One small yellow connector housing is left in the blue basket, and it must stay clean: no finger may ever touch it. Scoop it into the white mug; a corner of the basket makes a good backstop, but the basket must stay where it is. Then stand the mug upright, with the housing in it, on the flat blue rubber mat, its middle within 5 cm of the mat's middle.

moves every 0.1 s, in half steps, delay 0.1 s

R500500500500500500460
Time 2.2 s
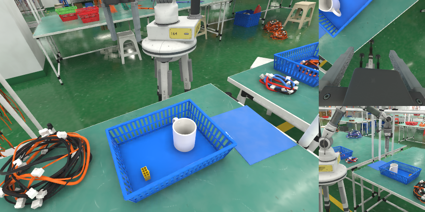C540 R470545390500600500406500533080e492447465

R506508498500508496500
R513518495501522487500
R519526492501532480500
R520530492502534478500
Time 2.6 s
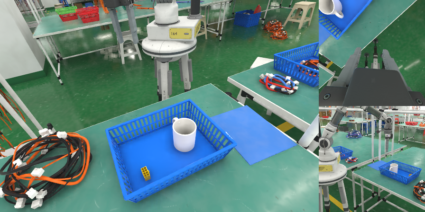C540 R471548389506600500410505543041e491448463

R523530493502532478500
R520528492500534478500
R520528492500534478500
R520528492499534477500
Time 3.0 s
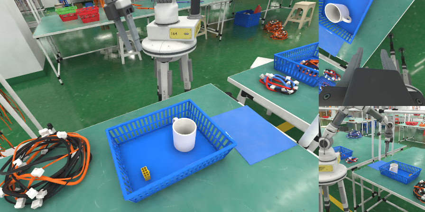C540 R476554387521598497425518564040e487451460

R520528490499532477500
R520528490500532478500
R520528490502534478500
R520528490502534478500
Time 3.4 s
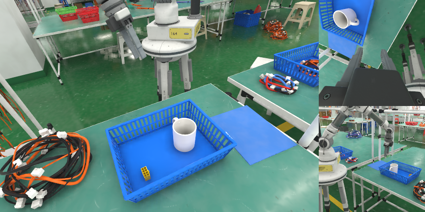C540 R480560385536593491446528579040e483453458

R520526490500534478500
R520528490500534478500
R519526488500534478500
R517526489502534478500
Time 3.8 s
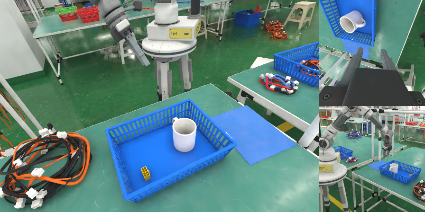C540 R484566383547586481473534590040e479456456

R519526488502532478500
R517526489500532478500
R517526489500534478500
R515526489500534478500
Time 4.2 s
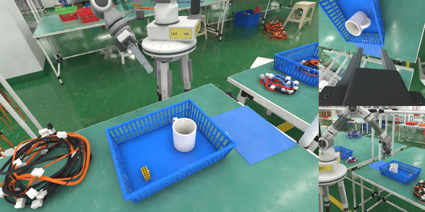C540 R488571381554579470501536593040e474459455

R514526488500534478500
R517528489500534478500
R517526489502532478500
R514526488502532478500
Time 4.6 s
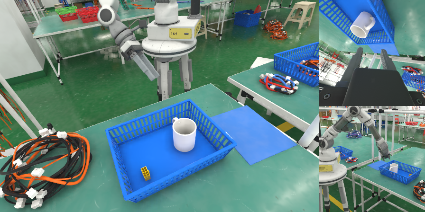C540 R492577378556570456529533590040e468463455

R514526488500534478500
R514526488500534478500
R513526488500534478500
R513526488502534478500
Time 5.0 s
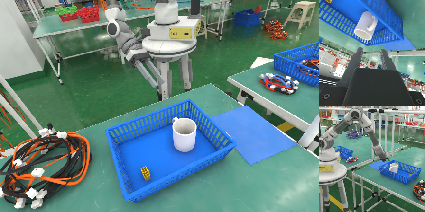C540 R495583375555561443555525580040e460468454

R513526488500534478500
R514526488500534478500
R513528488502534478500
R513526488502534478500
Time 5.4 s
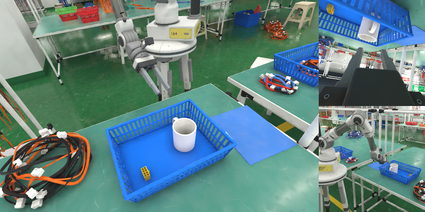C540 R498588373548553431576514564040e454476452

R511528489501534480500
R510530487501532480500
R510546481500524485500
R513568473
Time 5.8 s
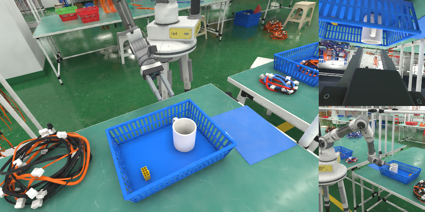C540 R500594371539548421589501545040e454484446

R512562476
R506530489
hold
hold
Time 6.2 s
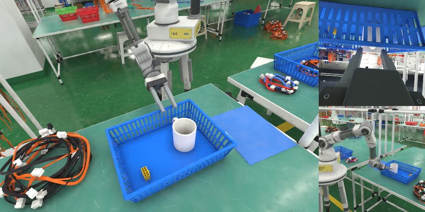C540 R502604367537547420591500542040e455495440

R501500497
R507506486
R514514475
R518520469
R519520466
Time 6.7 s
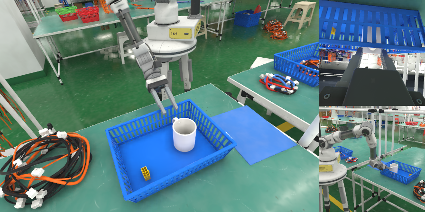C540 R503606364537547420591500542040e456497438

R519520468
R516516470
R510510483
hold
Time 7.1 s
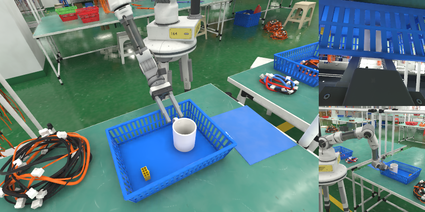C540 R507610357538547420591500542040e460502434

hold
R500500500
R500500500500502500460
hold
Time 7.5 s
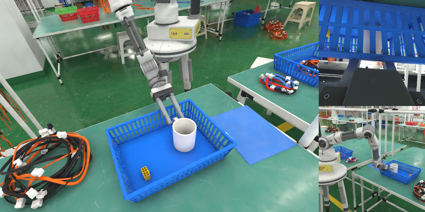C540 R507610357537547420591500542040e460502433

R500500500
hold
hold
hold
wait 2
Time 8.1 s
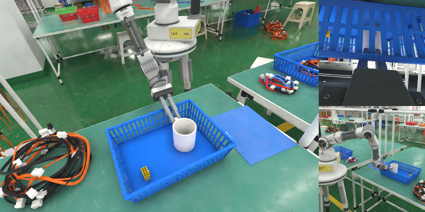C540 R508610357537547420591500542014e460502433

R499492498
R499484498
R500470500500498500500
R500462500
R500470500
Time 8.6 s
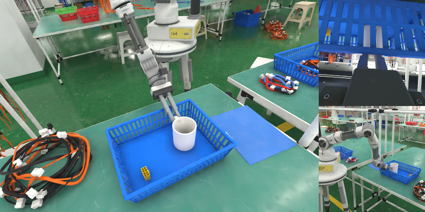C540 R507607357537548420591500542014e461499434

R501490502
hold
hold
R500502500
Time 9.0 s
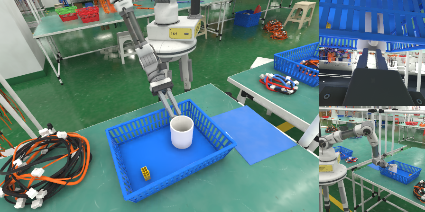C540 R507604357537547420591500542016e461496435

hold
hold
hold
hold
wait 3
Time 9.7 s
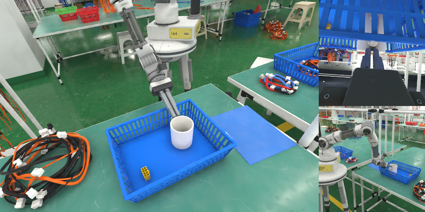C540 R507604357537547420591500542000e461496435

hold
R500500500500500500540
hold
hold
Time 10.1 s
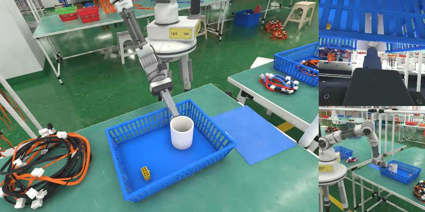C540 R507604357537547420591500542006e461496435

hold
hold
hold
R499504503505502502500
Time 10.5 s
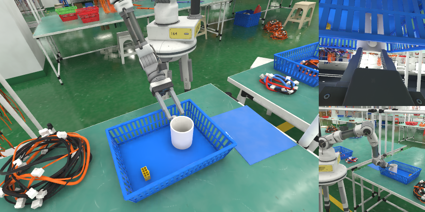C540 R507604357537547420591500542040e461496435

R497510508516502508500
R495516515527504513500
R494520517529504514500
R493524520531504513500
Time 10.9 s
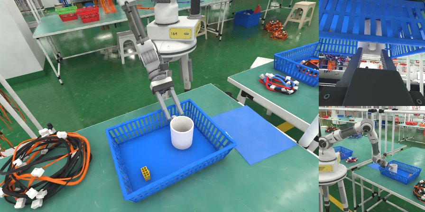C540 R507606359533560427591500541040e465492435

R493524520531504513500
R493524520531504513500e562470488
R493524520531504513500e567474485
R493518516526504511500
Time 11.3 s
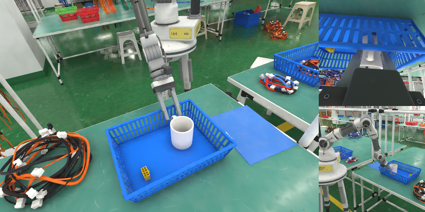C540 R505611363524577441592500538040e475485433

R497510508514504507500
hold
hold
R498500501
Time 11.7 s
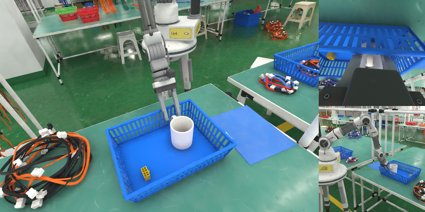C540 R505613364520583448593501536040e482483432

hold
hold
R503512490
R506524483499498498500e507528484
R508532477e514530481
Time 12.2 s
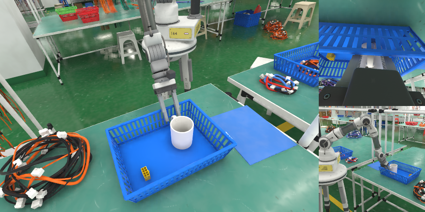C540 R505615363520583448593500536040e482484431

R508530477e516532481
R507520484e512520487
Re505508496
R500500500500500500500
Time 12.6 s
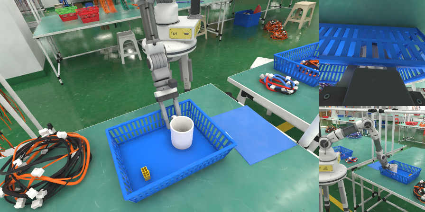C540 R506620360521583448593500537040e485490427

R500500500500500500460
hold
hold
hold
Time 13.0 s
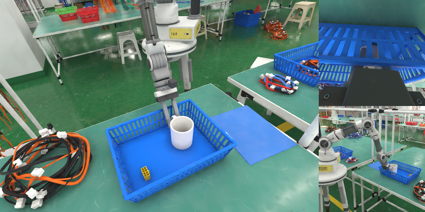C540 R506620360521583448593500537018e485490428

hold
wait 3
R500494500503500501500
R502486499
R502470499
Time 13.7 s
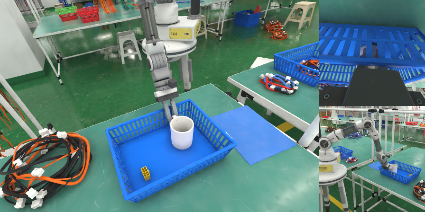C540 R506620360521583448593500537014e485489428

R501458497
R499468498497500499500
R500486500
hold
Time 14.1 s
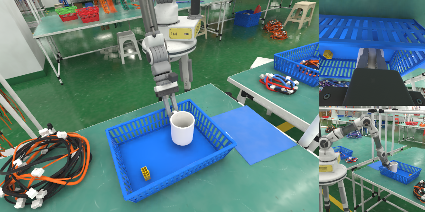C540 R507614359521583449593500537014e484485430

hold
R470492469504508490500
R442484437510516481500
R418476421512520478500
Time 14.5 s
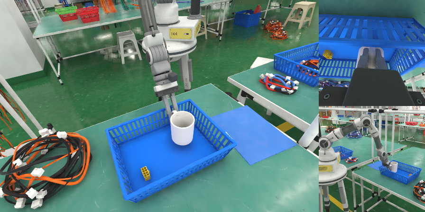C540 R505613358522584450593497536014e479486431

R422474420510522477500e379596532
R426476424510522477500e425592518
R432480428509518479500
R435484431509516479500
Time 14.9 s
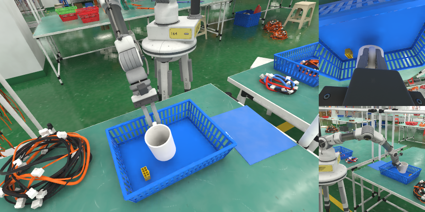C540 R489609341528585455596479520014e454505437

R439488436508518482500e499582487
R456502455505514487500e509566485
R477516475501508493500
R497524493
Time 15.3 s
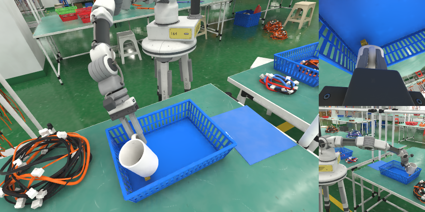C540 R477607329534584458594466507014e453522435

R512520502
R529512512
R542504518
R557502529
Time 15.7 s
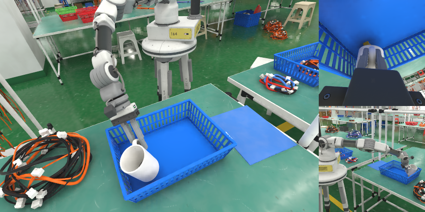C540 R479612329534584457593465506014e453525434

R571502536
R579502541
R579502541
R581502540
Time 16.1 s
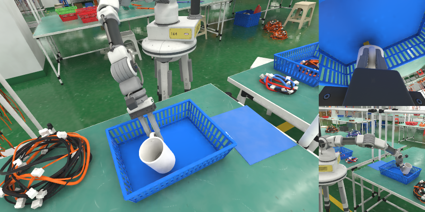C540 R493612336534583456593465506014e454516435

R581502540
R579502541
R579502541
R581502540
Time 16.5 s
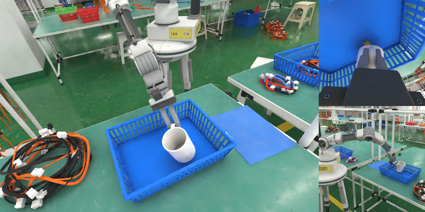C540 R510612344534583456593465506014e461505432

R573502537503498501500
R534496519505494507500
R489490500505490513500
R470488491505484522500
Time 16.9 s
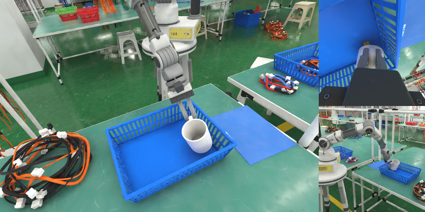C540 R523612351533584458594467507014e473496429

R475486491502478527500
R481486490503476529500
R480488493503476529500e536484492
R480488493504476531500e539486490
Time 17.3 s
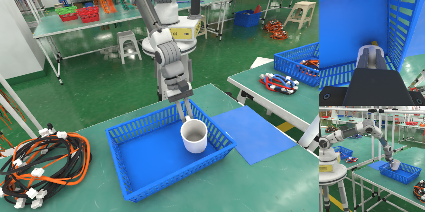C540 R517610349523591466597483520014e475495429

R482488492504476531500e537490491
R480488493504476531500
R484486492503476529500
R484484492503476529500
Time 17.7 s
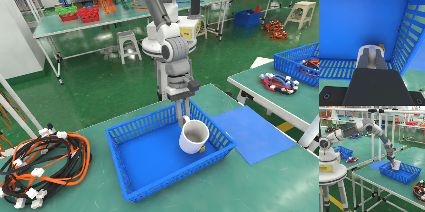C540 R513608348507596472593504537014e483493427

R484486492504476531500
R485486491504476531500
R487486490503476529500
R485486491503476529500
